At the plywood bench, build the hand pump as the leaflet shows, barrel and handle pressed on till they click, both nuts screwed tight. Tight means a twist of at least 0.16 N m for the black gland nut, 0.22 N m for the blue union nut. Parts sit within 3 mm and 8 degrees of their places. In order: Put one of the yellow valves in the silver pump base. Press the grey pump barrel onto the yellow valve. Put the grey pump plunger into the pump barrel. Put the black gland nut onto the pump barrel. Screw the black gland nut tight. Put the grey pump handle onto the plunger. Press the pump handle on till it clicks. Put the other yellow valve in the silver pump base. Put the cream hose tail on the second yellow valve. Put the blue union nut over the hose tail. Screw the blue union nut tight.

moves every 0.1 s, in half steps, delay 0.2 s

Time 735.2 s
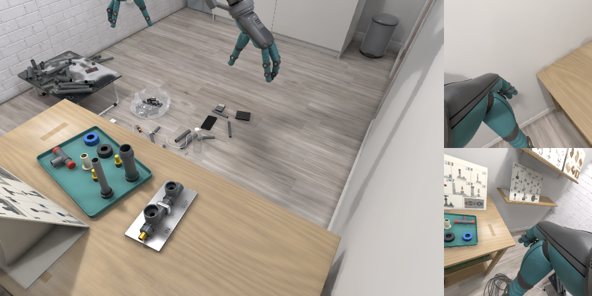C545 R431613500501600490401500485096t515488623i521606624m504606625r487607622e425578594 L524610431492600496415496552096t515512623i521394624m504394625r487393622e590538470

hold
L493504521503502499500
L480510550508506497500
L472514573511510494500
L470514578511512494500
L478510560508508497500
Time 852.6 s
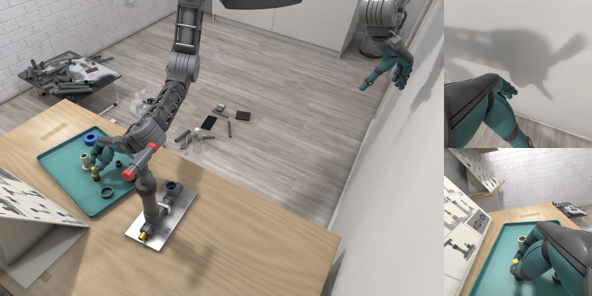C545 R414677399449574457436500577000t515536624i516559625m506544568r490541560e474644488 L613613422494600500403494476096t515512623i521394624m504394625r487393622e639539489

R556462483509464495500e475504526
R563470482510462493500m500501497r500501498e490506522
R567474482507462494500e500506520
R565476481504462495500e500506520
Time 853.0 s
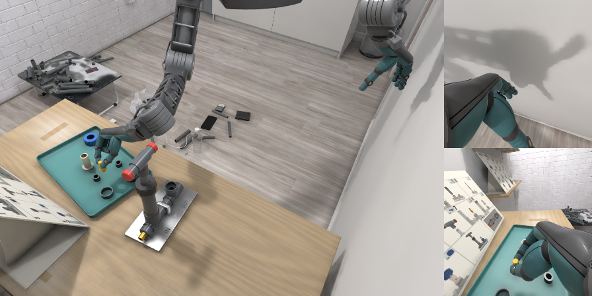C545 R424668397461578452421498561000t515536624i516559625m506544565r490542556e470645493 L613613422494600500403494476096t515512623i521394624m504394625r487393622e639539489

R565480483502462495500e500504520
R565482481502462496500e498504519
R565484481499462497500e496504518
R568484480499462497500e495504517
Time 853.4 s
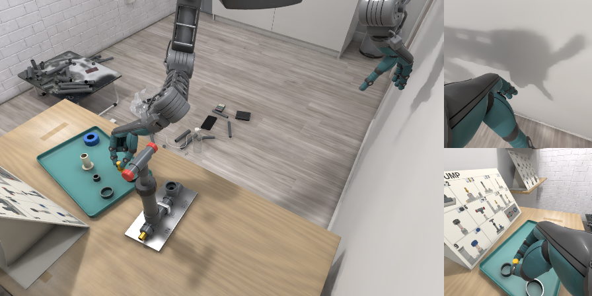C545 R439663392479581446407500537000t515536624i516559625m506545563r490543556e470646497 L613613422494600500403494476096t515512623i521394624m504394625r487393622e639539489

R565486481497462497500
R565488481495462498500
R567492482492462499500
R567496482491462500500
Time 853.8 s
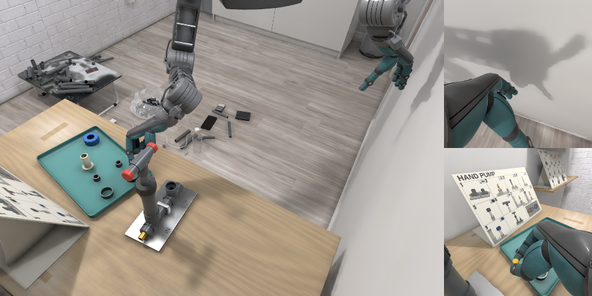C545 R453660388496581441401502510000t515536624i516559625m506545563r490543556e469647501 L613613422494600500403494476096t515512623i521394624m504394625r487393622e639539489

R564502480489464500500e484500517
R556506483489468500500e483498514
R542512488492476499500e486498516
R527516494494482499500
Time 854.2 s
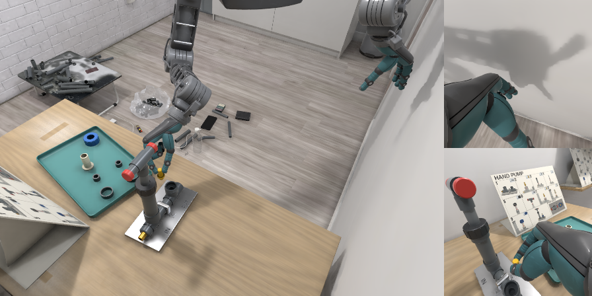C545 R468660384512577437401501483000t515536624i516559625m506545563r490543556e467647504 L613613422494600500403494476096t515512623i521394624m504394625r487393622e639539489

R512514497496490500500
hold
hold
hold
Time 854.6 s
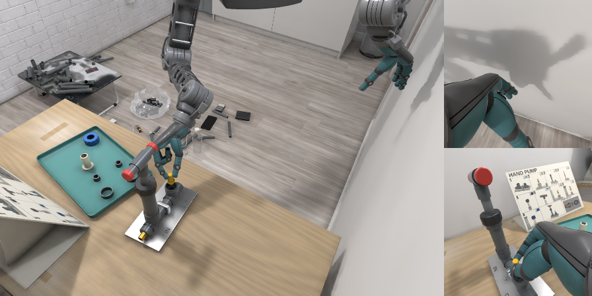C545 R473662383519574436404500473000t515536624i516559625m506545563r490543556e465647507 L613613423494600500403494476096t515512623i521394624m504394625r487393622e639539489

R497502501
R497506501
R497510501
R500512500
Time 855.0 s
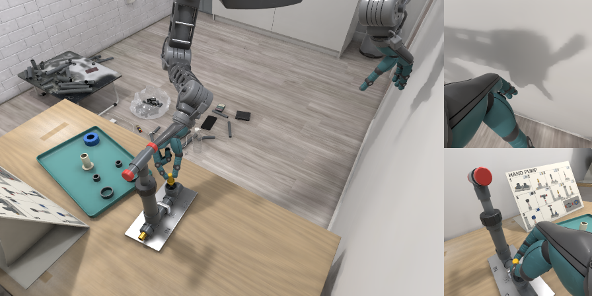C545 R473662383519574435404501473000t515536624i516559625m506545563r490543556e465647507 L613613422494600500403494476096t515512623i521394624m504394625r487393622e639539489

R500512500
R500512500
R500512500
R500512500
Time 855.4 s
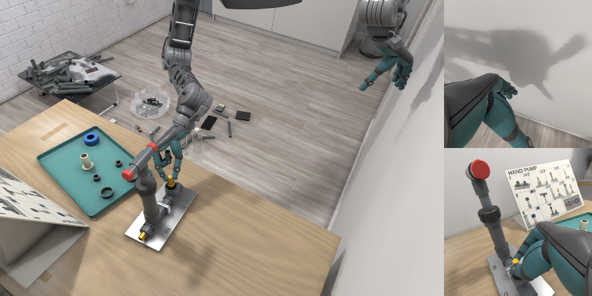C545 R473665383519574435404501473000t515536624i516559625m506545563r490543556e465647508 L613613422494600500403494476096t515512623i521394624m504394625r487393622e639539489

R500512500
R500512500
R500512500
R500512500
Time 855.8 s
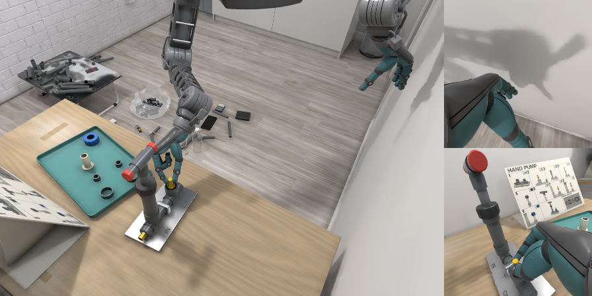C545 R473667383519574435404501473000t515536624i516559625m506545563r490543556e465647508 L613613422494600500403494476096t515512623i521394624m504394625r487393622e639539489

R500512500
R500512500
R500510500
hold
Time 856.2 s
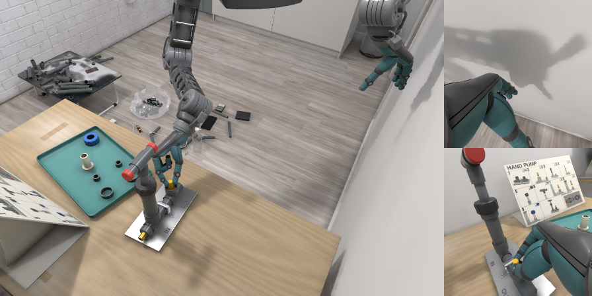C545 R473670383519574435404501473000t515536624i516559625m506545563r490543556e466647508 L613613422494600500403494476096t515512623i521394624m504394625r487393622e639539489

hold
R500500500
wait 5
R500498500t500504499i501495499
R500494500t501500500i500499500
Rt500498500i500502500
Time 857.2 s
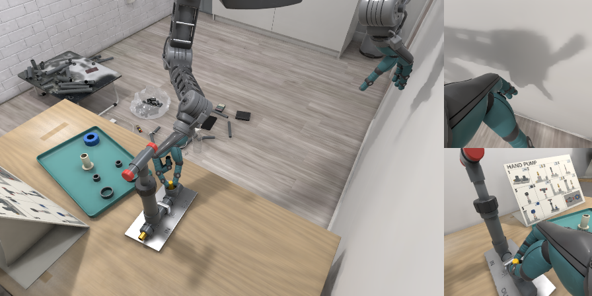C545 R473671383519574435404501473001t515536624i516559625m506545563r490543556e466647509 L613613422494600500403494476096t515512623i521394624m504394625r487393622e639539489

Rt500496500i499504500
Rt500492500i500508500m500500502r500499502
Rm500497504r500499505
Ri500504500m500500505r501497506
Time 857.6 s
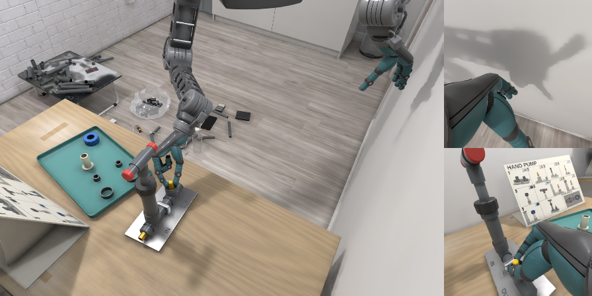C545 R473670383519574435404501473006t515533624i515562625m506545563r490542556e466647508 L613613422494600500403494476096t515512623i521394624m504394625r487393622e639539489

Rm500498505r500498506
Rm500500507r500499505
R499498502
R496490514m500501504r500501502
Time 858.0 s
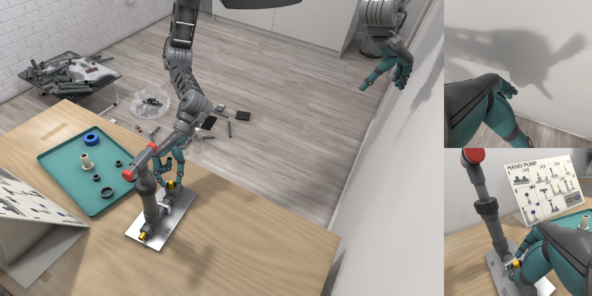C545 R473670383519574435404501473013t515527624i516567626m506543569r490540563e466647508 L613613422494600500403494476096t515512623i521394624m504394625r487393622e639539489

R494480524
R493478525r500500501
R495478522
R497486512
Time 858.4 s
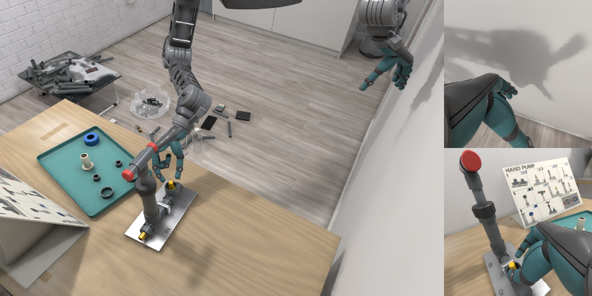C545 R472667386519574435404500473014t515527624i516567626m507543574r490540566e465647511 L613613423494600500403494476096t515512623i521394624m504394625r487393622e639539489

hold
hold
hold
R480500515499502497500t500494500i500505500
R457500533499506497500
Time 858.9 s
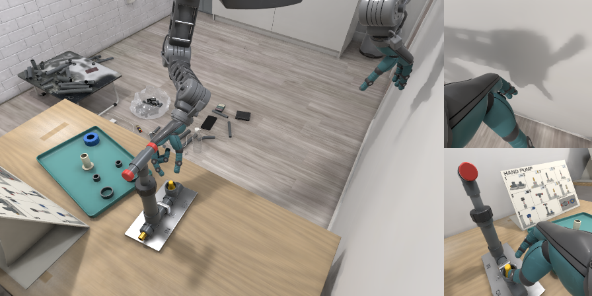C545 R471665388519574435404501473014t515527624i516567626m507544574r490540566e464647513 L613613422494600500403494476096t515512623i521394624m504394625r487393622e639539489

R431502546500510500500e470492548
R415502550500510500500e462488551
R406502548498510499500e463484554
R405504547498510499500e468482553
